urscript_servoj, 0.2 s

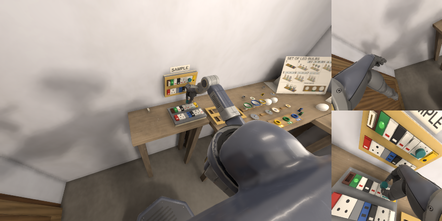R joints 80 59 -59 82 53 -74 9, 501 -515 92, 4 11 -99, 93 -36 0, 9, tips 15 31 124, 15 64 126, 6 45 63, -10 42 56, -22 42 51. L joints 83 93 -46 114 92 -97 32, 389 321 315, 0 0 -100, -100 0 0, 96, tips 15 12 123, 21 -106 124, 4 -106 125, -13 -107 122, -28 -104 102. Torso joints 522. Base. Head -35 45. Camera 99 -47 587, 59 -40 -70, -57 -82 0
servoj([1.3878, 1.0238, -1.0322, 1.4252, 0.9270, -1.2831, 0.1608]) # right
rq_move(232) # right
set_thumb([0.015, 0.031, 0.124]) # right
set_index([0.015, 0.064, 0.126]) # right
set_middle([0.006, 0.045, 0.063]) # right
set_ring([-0.010, 0.042, 0.056]) # right
set_little([-0.022, 0.042, 0.051]) # right
servoj([1.4473, 1.6286, -0.8044, 1.9890, 1.5985, -1.6977, 0.5526]) # left
rq_move(0) # left
set_thumb([0.015, 0.012, 0.123]) # left
set_index([0.021, -0.106, 0.124]) # left
set_middle([0.004, -0.106, 0.125]) # left
set_ring([-0.013, -0.107, 0.122]) # left
set_little([-0.028, -0.104, 0.102]) # left
set_torso([0.522])
set_base([0.000, 0.000, 0.0000])
set_head([-0.6038, 0.7780])

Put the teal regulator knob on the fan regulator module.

servoj([1.4240, 1.0432, -1.0223, 1.3325, 1.0362, -1.2498, -0.0332]) # right
rq_move(255) # right
set_thumb([0.017, 0.048, 0.119]) # right
set_index([0.017, 0.047, 0.120]) # right
set_little([-0.021, 0.041, 0.052]) # right
servoj([1.4471, 1.6282, -0.8054, 1.9889, 1.5974, -1.6973, 0.5521]) # left
set_base([0.000, 0.000, 0.0001])
